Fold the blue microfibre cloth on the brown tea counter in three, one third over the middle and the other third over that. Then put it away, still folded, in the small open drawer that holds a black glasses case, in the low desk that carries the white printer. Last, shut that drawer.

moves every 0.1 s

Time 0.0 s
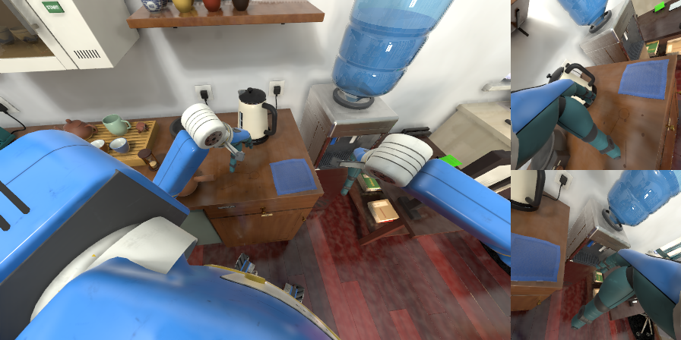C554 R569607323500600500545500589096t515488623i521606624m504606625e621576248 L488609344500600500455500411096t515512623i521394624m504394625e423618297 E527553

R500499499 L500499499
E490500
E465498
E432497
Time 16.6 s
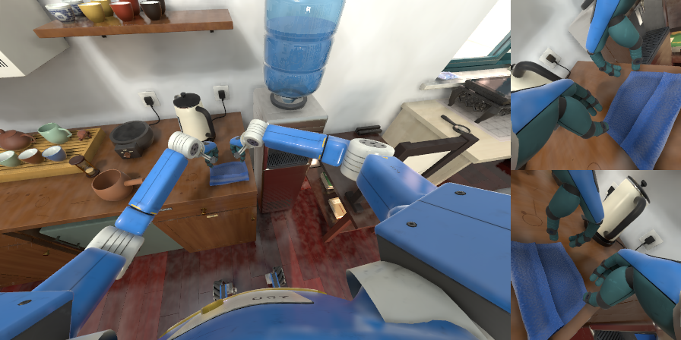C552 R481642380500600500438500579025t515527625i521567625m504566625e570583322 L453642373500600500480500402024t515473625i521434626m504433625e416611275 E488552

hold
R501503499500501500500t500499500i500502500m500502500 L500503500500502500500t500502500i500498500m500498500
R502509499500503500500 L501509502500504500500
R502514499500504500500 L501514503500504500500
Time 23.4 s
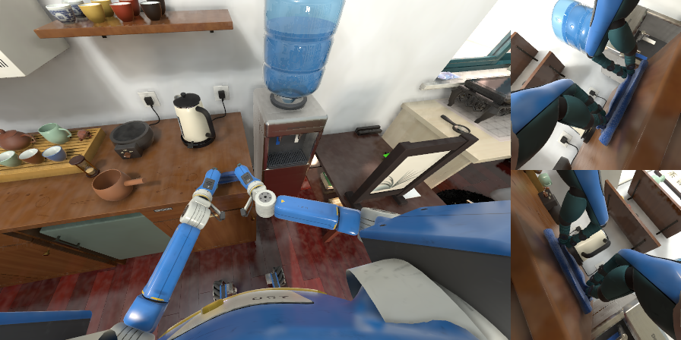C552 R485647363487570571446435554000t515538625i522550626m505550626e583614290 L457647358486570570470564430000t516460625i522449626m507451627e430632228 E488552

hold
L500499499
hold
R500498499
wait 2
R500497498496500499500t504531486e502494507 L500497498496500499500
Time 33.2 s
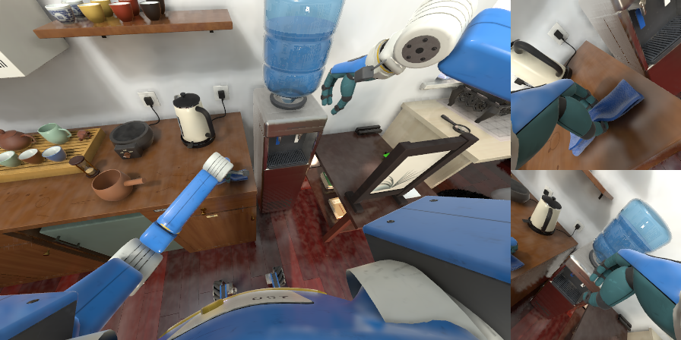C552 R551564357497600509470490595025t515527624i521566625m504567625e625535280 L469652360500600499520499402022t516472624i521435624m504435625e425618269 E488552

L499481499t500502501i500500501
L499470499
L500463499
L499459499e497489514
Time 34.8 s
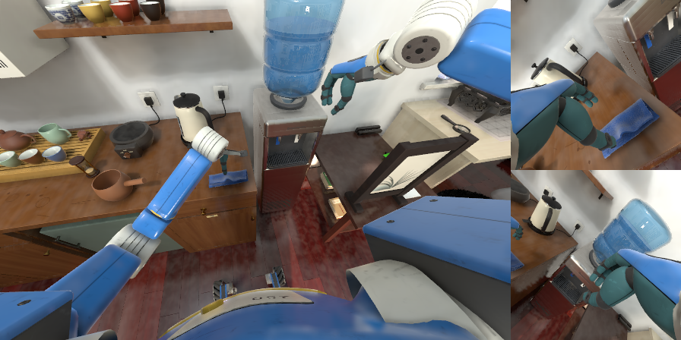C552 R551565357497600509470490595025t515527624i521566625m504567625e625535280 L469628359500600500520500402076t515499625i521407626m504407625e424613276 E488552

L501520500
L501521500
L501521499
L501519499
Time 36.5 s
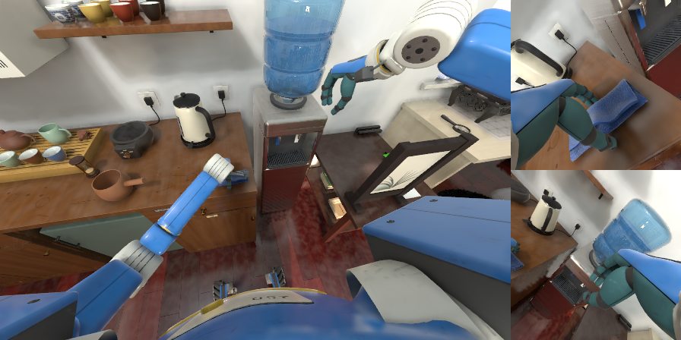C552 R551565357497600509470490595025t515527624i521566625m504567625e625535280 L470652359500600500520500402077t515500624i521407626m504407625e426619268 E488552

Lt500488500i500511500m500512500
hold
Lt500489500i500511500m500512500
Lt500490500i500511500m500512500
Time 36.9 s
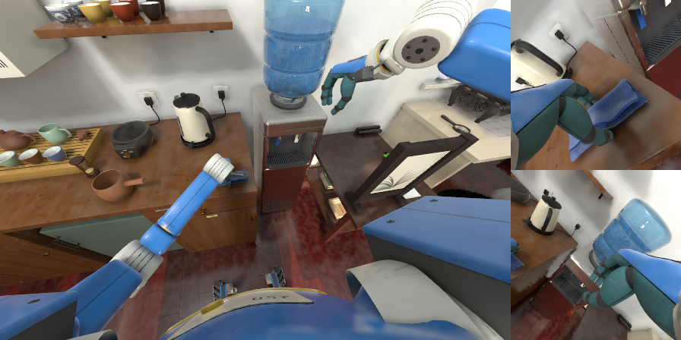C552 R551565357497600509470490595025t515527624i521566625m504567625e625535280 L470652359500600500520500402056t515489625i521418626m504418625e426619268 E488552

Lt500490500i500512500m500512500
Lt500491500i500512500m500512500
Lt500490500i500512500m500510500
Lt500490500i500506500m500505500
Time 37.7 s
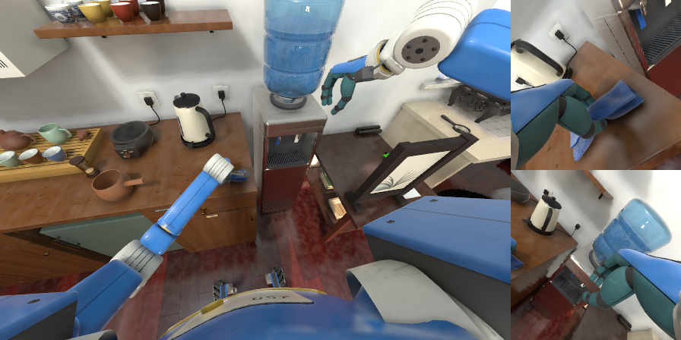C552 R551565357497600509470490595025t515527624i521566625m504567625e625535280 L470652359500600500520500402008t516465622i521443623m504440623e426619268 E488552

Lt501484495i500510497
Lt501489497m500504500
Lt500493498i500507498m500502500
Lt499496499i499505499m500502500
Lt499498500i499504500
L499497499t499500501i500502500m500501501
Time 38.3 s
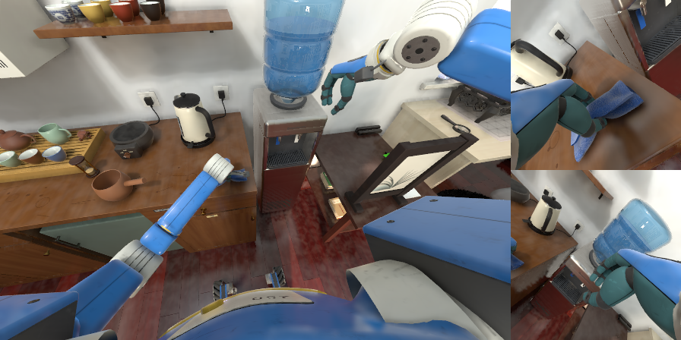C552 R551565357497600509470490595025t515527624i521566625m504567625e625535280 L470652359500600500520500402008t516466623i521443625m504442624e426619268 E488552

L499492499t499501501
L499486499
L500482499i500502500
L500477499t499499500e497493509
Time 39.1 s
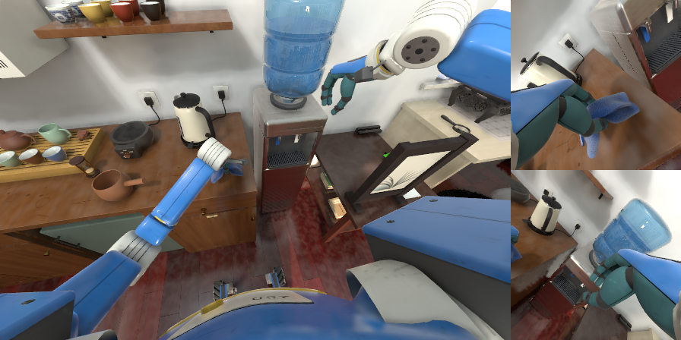C552 R551565357497600509470490595025t515527624i521566625m504567625e625535280 L470634360500600501520501402010t516469625i521444625m504443625e425615274 E488552

L497460496
L494458493
L490454490500501500500
L486454485501503500500
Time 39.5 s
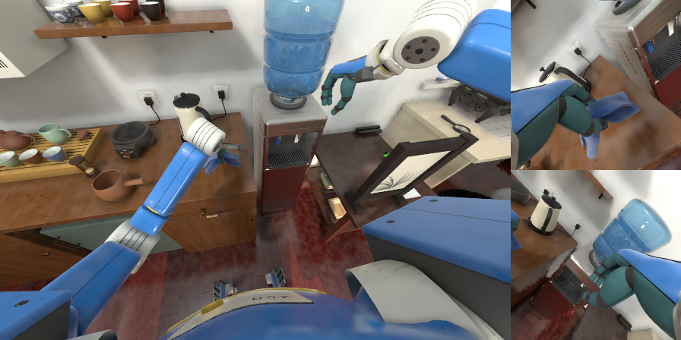C552 R551565357497600509470490595025t515527624i521566625m504567625e625535280 L467617357500600501520500402010t516469625i521444625m504443625e424610279 E488552

L482454481501503500500
L478455477501503500500t500499500e484488507
L478455476501503501500e483486507
L477455477502503501500e472477509
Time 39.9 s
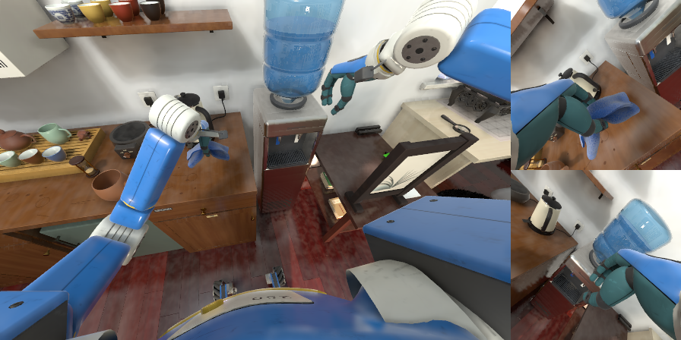C552 R551565357497600509470490595025t515527624i521566625m504567625e625535280 L459598349500600503515503401010t516469625i521444625m504443625e417606281 E488552

L477454477502503500500m500501500e452459510
L479458478501503500500e448452507
L482465481500503500500e460458503
L488477487e476473500
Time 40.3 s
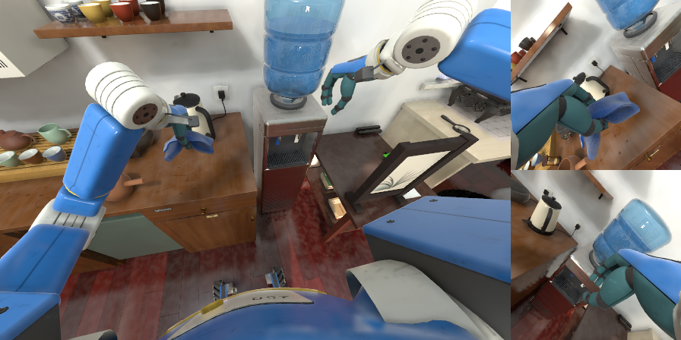C552 R551565357497600509470490595025t515527624i521566625m504567625e626535280 L451581340499600505510505401010t516469625i521444625m504443626e399589284 E488551

L495489494
hold
hold
hold
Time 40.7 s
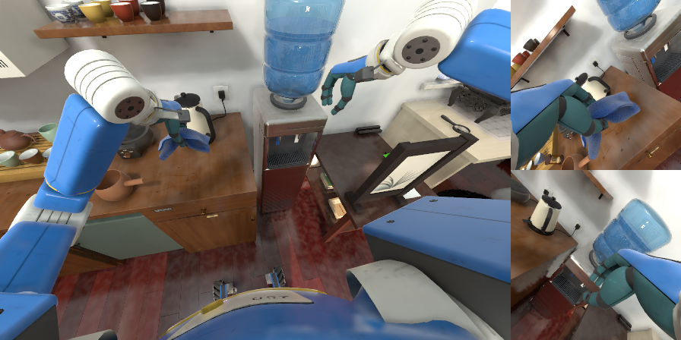C552 R551565357497600509470490595025t515527624i521566625m504567625e626535280 L450578339500600505510505401010t516469625i521444625m504443626e397586284 E488552

hold
hold
L498499498
hold
hold
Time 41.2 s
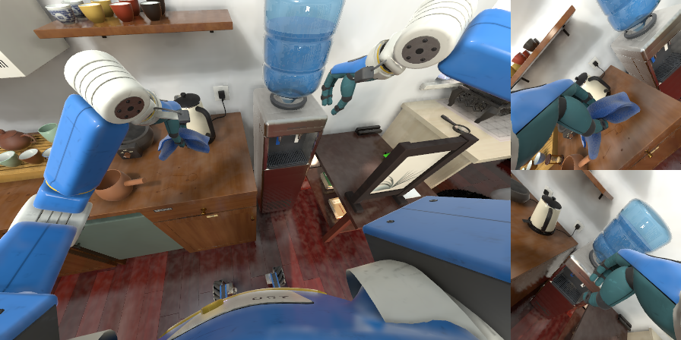C552 R551565357497600509470490595025t515527624i521566625m504567625e626535280 L450579339500600505510505401010t516469625i521444625m504443626e396586284 E488552

hold
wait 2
B500498499
B500494497
B499490495
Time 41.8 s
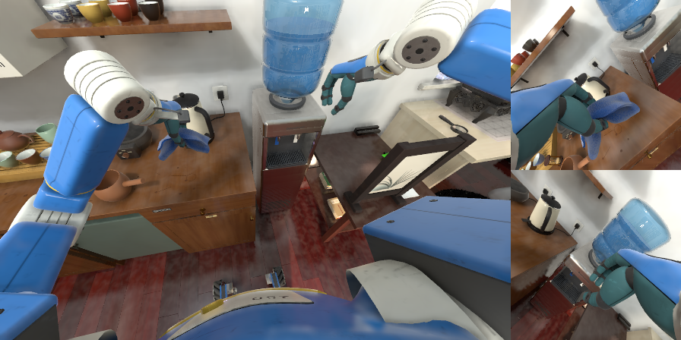C552 R551564357498600509470490595025t515527624i521566625m504567625e626535280 L450579339500600505510505401010t516469625i521444625m504443626e397586283 E488552

B499485493
B498480490
B498475487
B498471485
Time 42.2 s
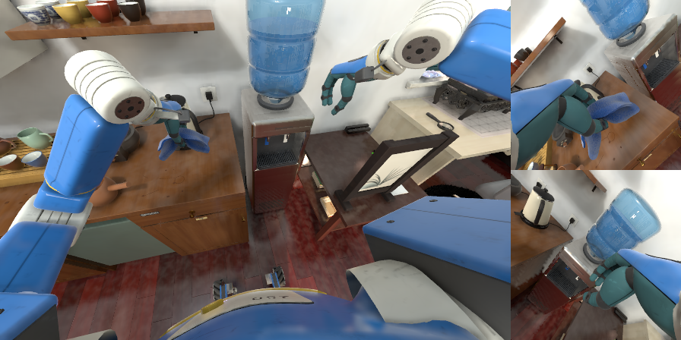C552 R551564357498600509470490595025t515527624i521566625m504567625e625535280 L450579339500600505510505401010t516469625i521444625m504443626e396586283 E488552

B497467483
B497463482
B497459479
B496456477
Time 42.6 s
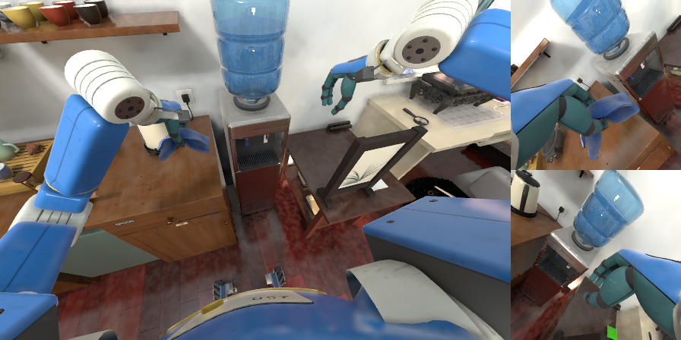C552 R551564357498600509470490595025t515527624i521566625m504567625e624535280 L450579339500600505510505401010t516469625i521444625m504443626e395586282 E488552

B495451475
B495447474
B495444472
B494442470
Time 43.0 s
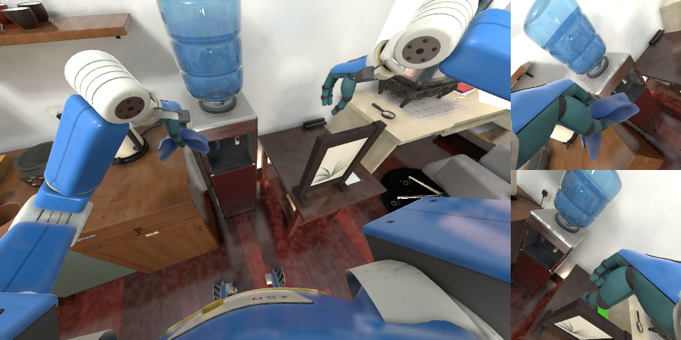C552 R551565357497600509470490595025t515527624i521566625m504567625e623535280 L450579339500600505510505401010t516469625i521444625m504443626e394586282 E488552

B494440469
B494436467
B494434466
B493432465
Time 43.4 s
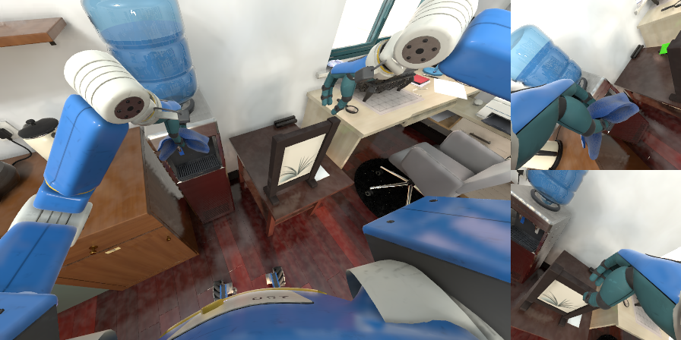C552 R551564357497600509470490595025t515527624i521566625m504567625e626535279 L450579339500600505510505401010t516469625i521444625m504443626e397586283 E488552

B493430464
B493428463
B492427463
B492427463
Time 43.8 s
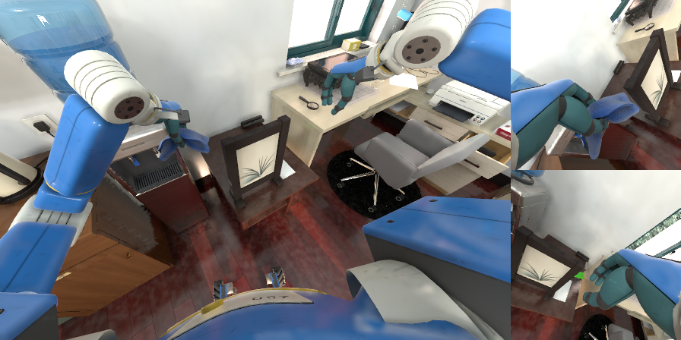C552 R551565357497600509470490595025t515527624i521566625m504567625e621535280 L450579339500600505510505401010t516469625i521444625m504443626e392586281 E488552

B493427463
B493426462
B492426462
B492426462
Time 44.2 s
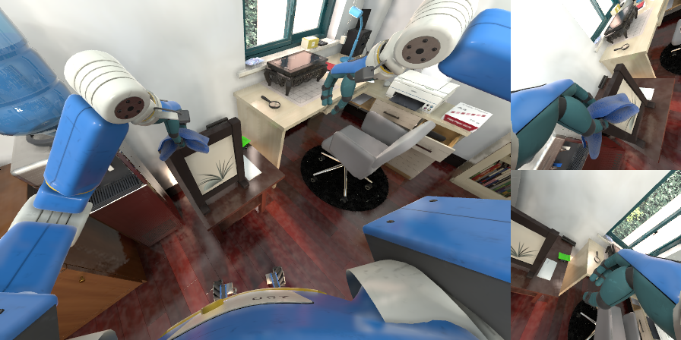C552 R551565357497600509470490595025t515527624i521566625m504567625e621535280 L450579339500600505510505401010t516469625i521444625m504443626e392586281 E488552

B492427462
B493429464
B493429464
B493431465
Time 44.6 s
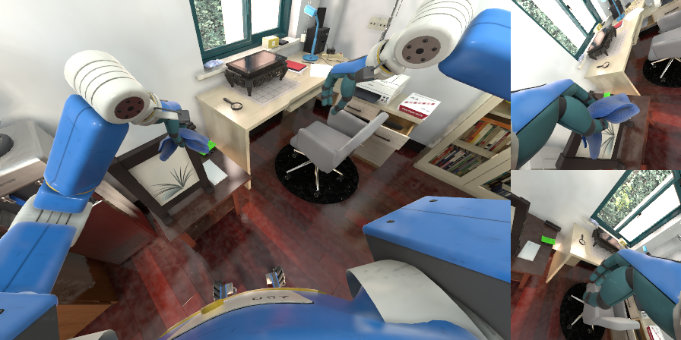C552 R551565357497600509470490595025t515527624i521566625m504567625e621535280 L450578339499600505510505401010t516469625i521444625m504443626e391586281 E488552

B493433466
B494434466
B494437468
B494440469
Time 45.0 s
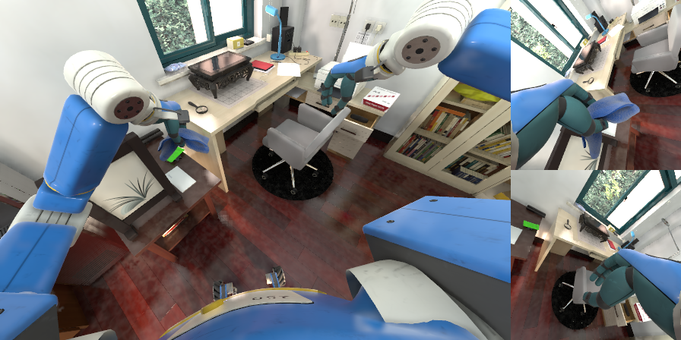C552 R551565357497600509470490595025t515527624i521566625m504567625e621535280 L450579339500600505510505401010t516469625i521444625m504443626e392586281 E488552

B494443470
B495446472
B495448474
B496453476
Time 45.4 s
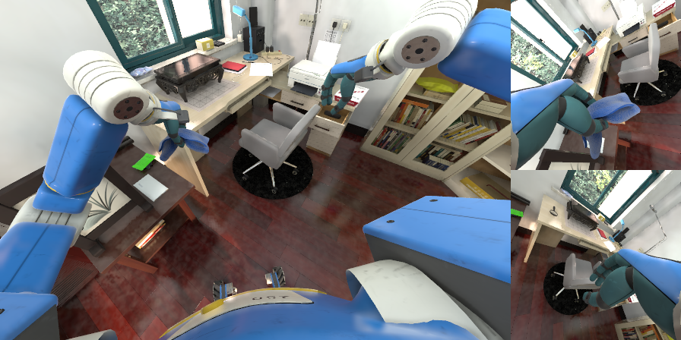C552 R550565357497600509470490595025t515527624i521566625m504567625e621535280 L449578339499600505510505401010t516469625i521444625m504443626e392586282 E488552

L498499498 B496457478
B497460480
B497465482
B497469484
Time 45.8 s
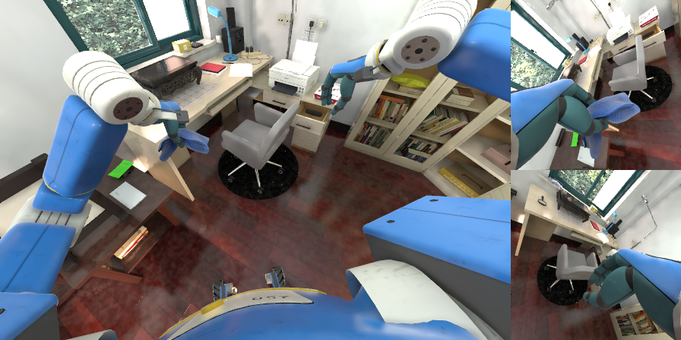C552 R550565356497600509470490595025t515527624i521566625m504567625e625535280 L449579339499600505510505401010t516469625i521444625m504443626e395586283 E488552

B498473486
B498477488
B499482491
B499487493
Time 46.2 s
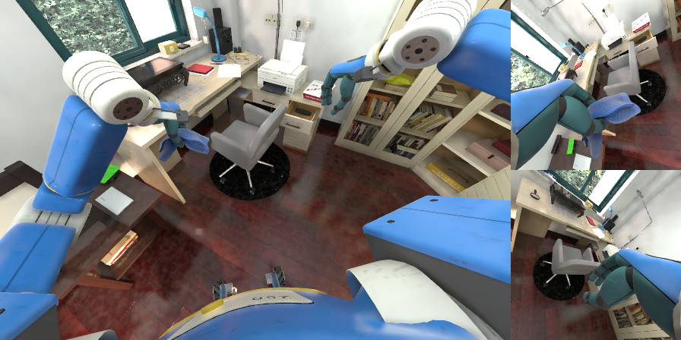C552 R550565357497600509470490595025t515527624i521566625m504567625e623535280 L449578339499600505510505401010t516469625i521444625m504443626e394586283 E488552

B499491495
hold
hold
hold
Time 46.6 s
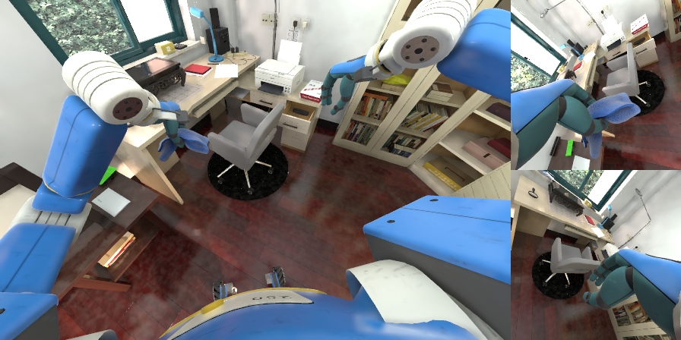C552 R550565357497600509470490595025t515527624i521566625m504567625e625536280 L449578339500600505510505401010t516469625i521444625m504443626e395586283 E488552

hold
hold
hold
hold
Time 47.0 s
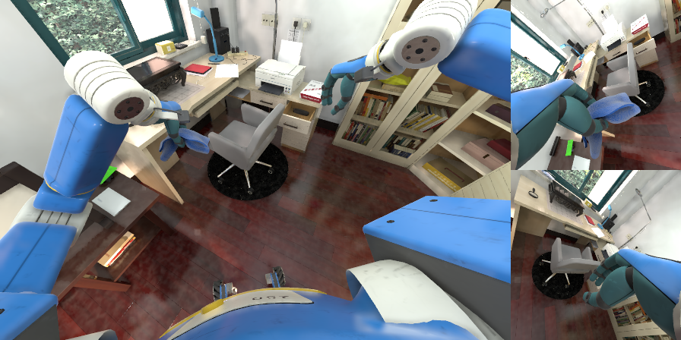C552 R551565357497600509470490595025t515527624i521566625m504567625e626535280 L450579339500600505510505401010t516469625i521444625m504443626e396586283 E488552

hold
hold
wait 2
B501498500
B504495501
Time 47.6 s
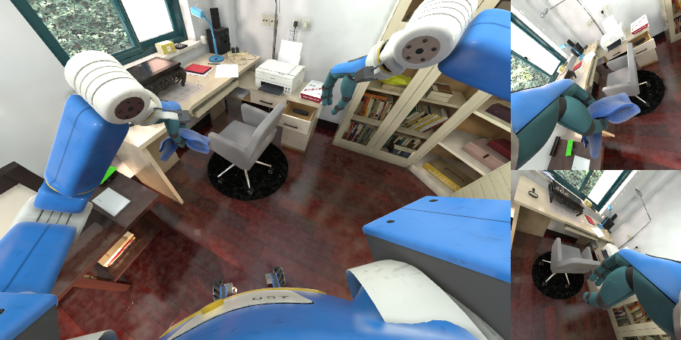C552 R551565357497600509470490595025t515527624i521566625m504567625e626535280 L450579339500600505510505401010t516469625i521444625m504443626e397586284 E488552

B506491502
B508487503
B511484503
B513481503
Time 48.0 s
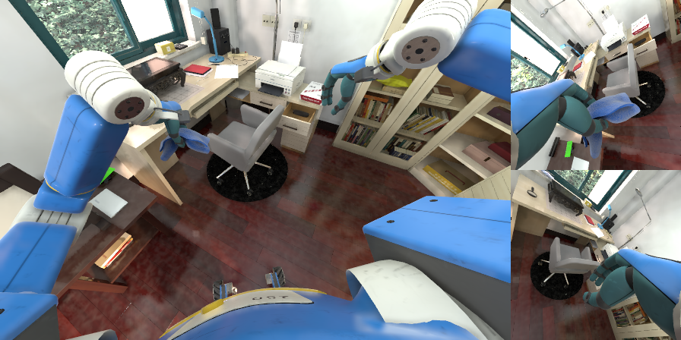C552 R551564357498600509470490595025t515527624i521566625m504567625e626535280 L450579339500600505510505401010t516469625i521444625m504443626e397586284 E488552

B515478504
B517475505
B519472506
B521468507
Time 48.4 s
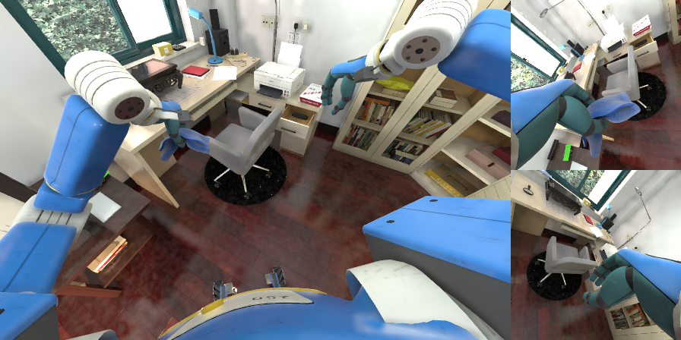C552 R551564357497600509470490595025t515527624i521566625m504567625e626535280 L450579339500600505510505401010t516469625i521444625m504443626e397586284 E488552

B523465507
B525463507
B527461508
B528458508
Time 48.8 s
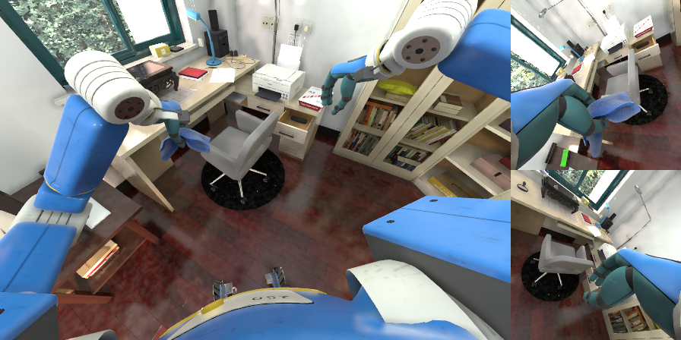C552 R551565357497600509470490595025t515527624i521566625m504567625e628535282 L450579339500600505510505401010t516469625i521444625m504443626e399586285 E488552

B530455509
B531454509
B533451510
B535449510
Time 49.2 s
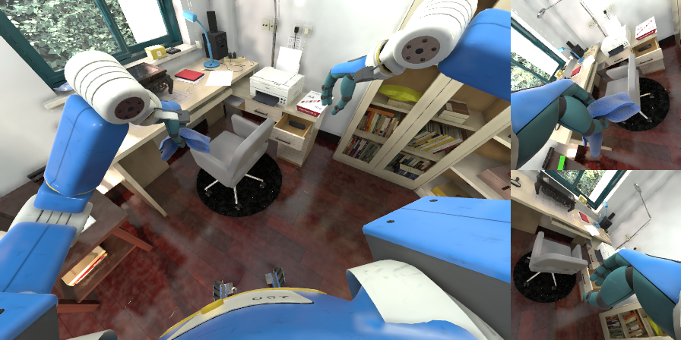C552 R551565357497600509470490595025t515527624i521566625m504567625e626535280 L450579339500600505510505401010t516469625i521444625m504443626e397586284 E488552

B536447511
B537445511
B538443511
B540442511
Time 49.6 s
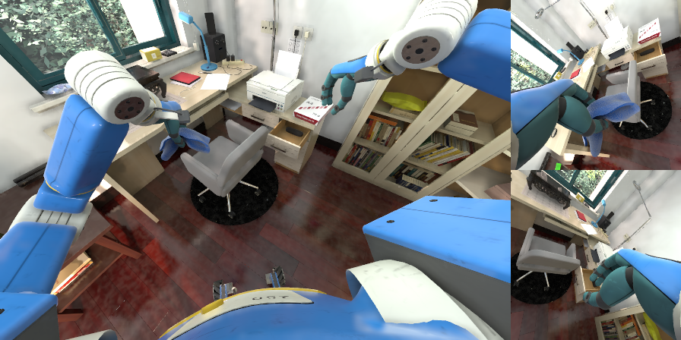C552 R551564357498600509470490595025t515527624i521566625m504567625e626535280 L450579339500600505510505401010t516469625i521444625m504443626e397586284 E488552

B540442512
B540441512
B541440512
B541440512
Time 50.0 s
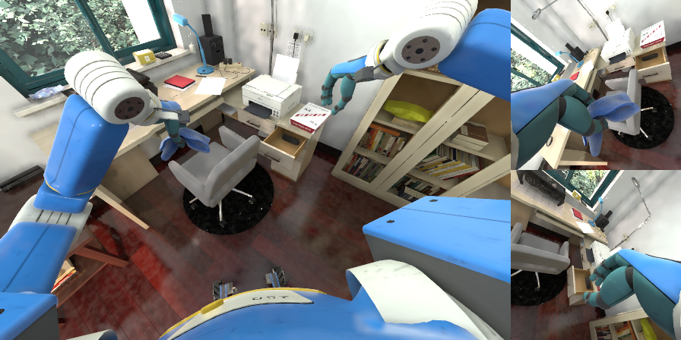C552 R551565357497600509470490595025t515527624i521566625m504567625e626535280 L450579339500600505510505401010t516469625i521444625m504443626e397586284 E488552

B542438512
B542438512
B542438513
B542438513
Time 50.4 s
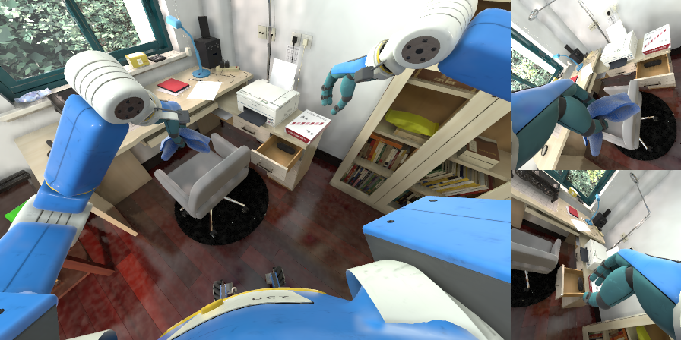C552 R551565357497600509470490595025t515527624i521566625m504567625e625535280 L450579339500600505510505401010t516469625i521444625m504443626e396586283 E488552

B543438512
B542440512
B541440512
B540440512
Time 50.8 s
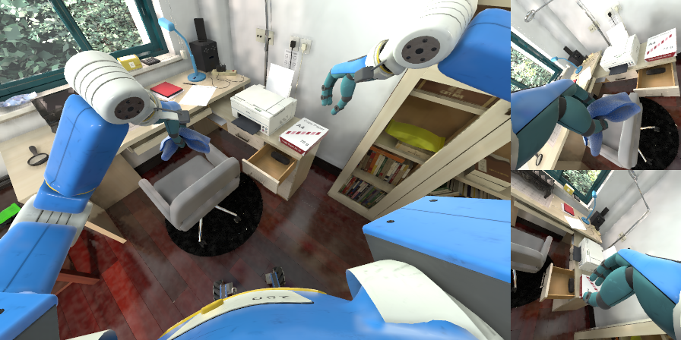C552 R551565357497600509470490595025t515527624i521566625m504567625e625535279 L450579339500600505510505401010t515469625i521444625m504443626e396586283 E488552

B540441512
B539442511
B538444511
B537445511
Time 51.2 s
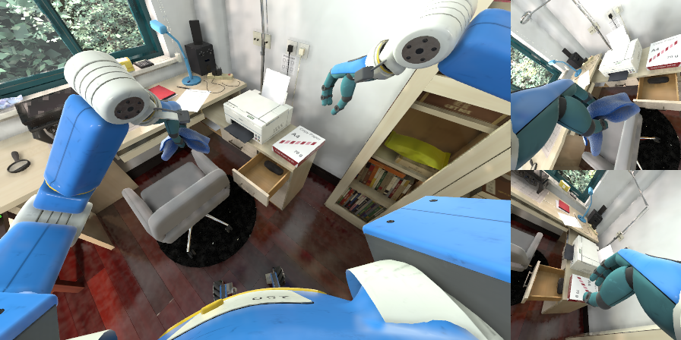C552 R551565357497600509470490595025t515527624i521566625m504567625e625535279 L450579339500600505510505401010t515469625i521444625m504443626e396586283 E488552

B536447511
B535449510
B534451510
B532453509
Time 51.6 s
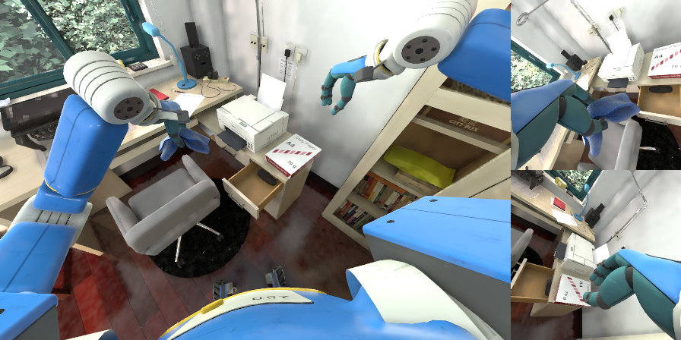C552 R551565357497600509470490595025t515527624i521566625m504567625e625535280 L450579339500600505510505401010t515469625i521444625m504443626e396586283 E488552

B529456509
B528458508
B527461508
B525463507
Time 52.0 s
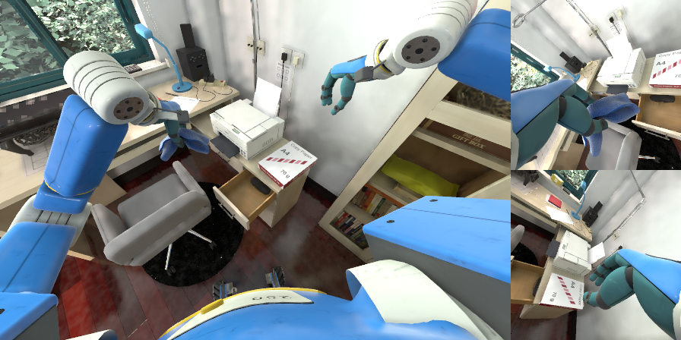C552 R551565357497600509470490595025t515527624i521566625m504567625e625535280 L449578339499600505510505401010t515469625i521444625m504443626e396586283 E488552

B523465507
B521468506
B519472506
B517475505
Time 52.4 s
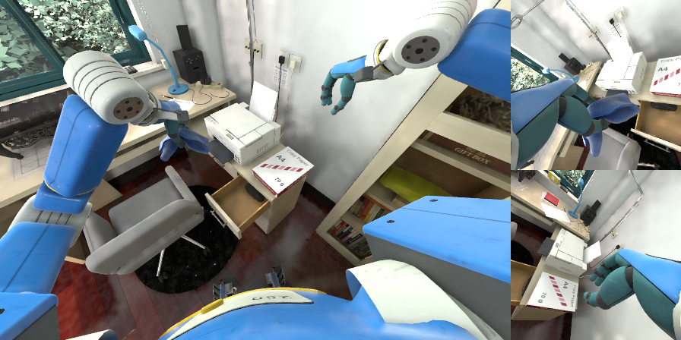C552 R551565356497600509470490595025t515527624i521566625m504567625e625535279 L449579339499600505510505401010t515469625i521444625m504443626e396586283 E488552

B515478504
B513481504
B511484504
B508488502
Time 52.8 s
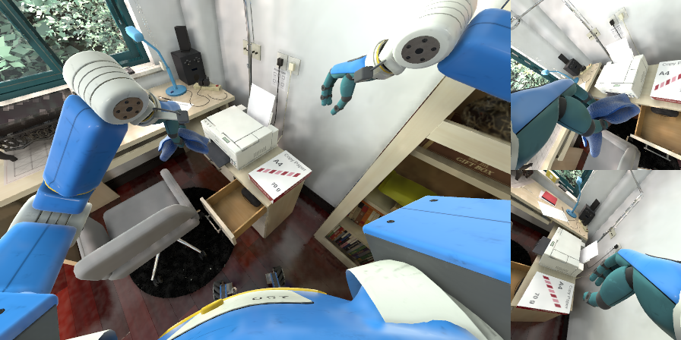C552 R551565356497600509470490595025t515527624i521566625m504567625e625535280 L449579339500600505510505401010t515469625i521444625m504443626e396586283 E488552

B506491501
B504494501
hold
hold
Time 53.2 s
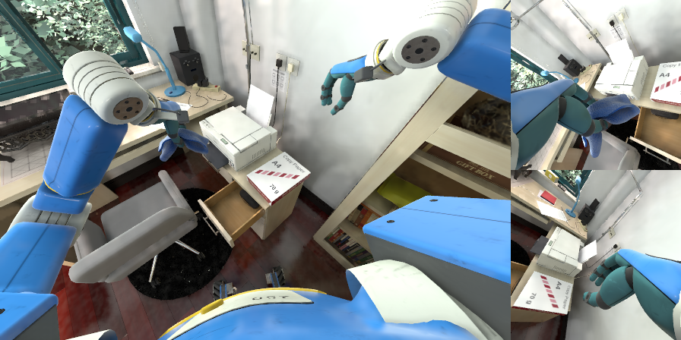C552 R550565356497600509470490595025t515527624i521566625m504567625e625535279 L449579339500600505510505401010t515469625i521444625m504443626e395586283 E488552

hold
R498499498 L499500498
R500504499e500506500 L500504499e501505501
R501511499e500513501 L500511499e501512501
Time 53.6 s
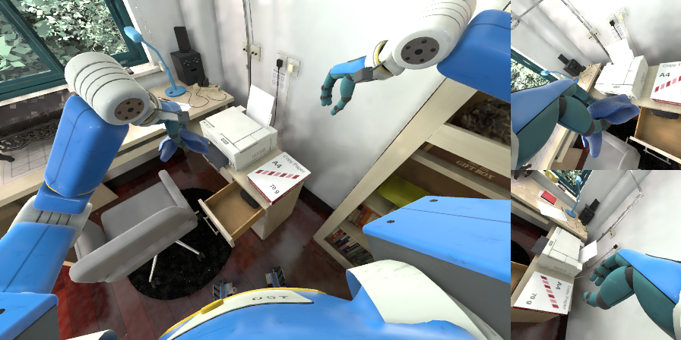C552 R551565357497600509470490595025t515527624i521566625m504567625e626535280 L450579339500600505510505401010t515469625i521444625m504443626e396586283 E488551

R501518499e500520501 L500517499e500518501
R500522499e500523501 L500522499e500522499
R499523499e500522501 L499524499e500523498
R499522498e500522501 L499524499e500523498
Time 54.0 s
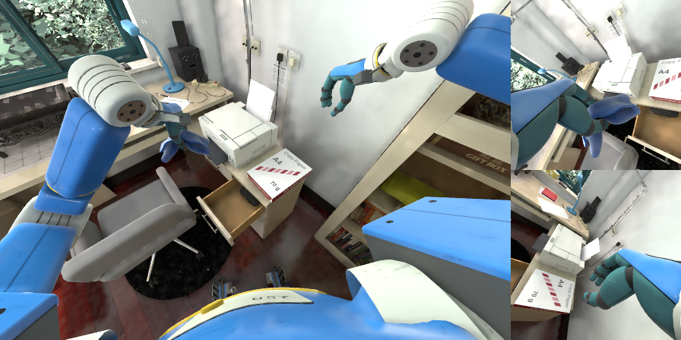C552 R551566357497600509471490595025t515527624i521566625m504567625e626535279 L450580339500600505510505401010t515469625i521444625m504443626e396587283 E488552

R499520498e500522501 L499521498e500522499
R499518498e500522502 L499518498e500520500
R499517499e499521502 L499516499e500518501
R499517499e500521502 L499517499e500519501
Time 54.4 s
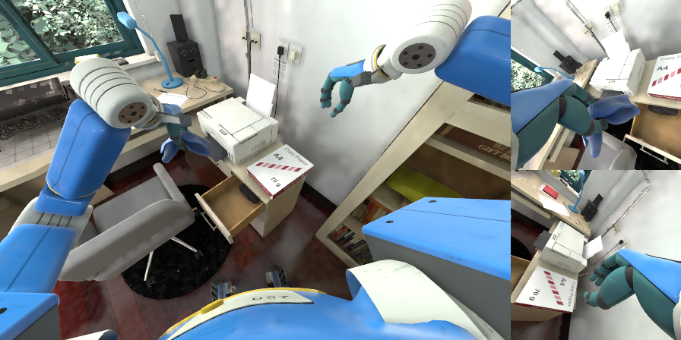C552 R551566357497600509470490595025t515527624i521566625m504567625e626535279 L450580339500600505510505401010t515469625i521444625m504443626e396587283 E488552

R500518499e500522501 L499519499e500520500
R500518498e500522501 L499519498e500520500
R499519498e500522501 L499519498e500521500
R499519498e500523502 L499519499e500521501
